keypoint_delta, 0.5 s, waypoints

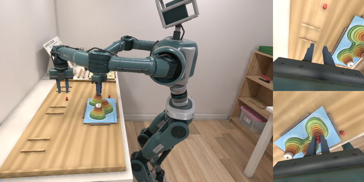R -183 481 982, 0 100 0, 21 0 98, 14. L -354 440 883, 0 100 0, 97 0 22, 28. Base. Camera 574, 4 42 91, 100 -9 0

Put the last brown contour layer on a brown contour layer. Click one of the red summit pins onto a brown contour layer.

R500506500503500514497500487 L499501500501500500501500500
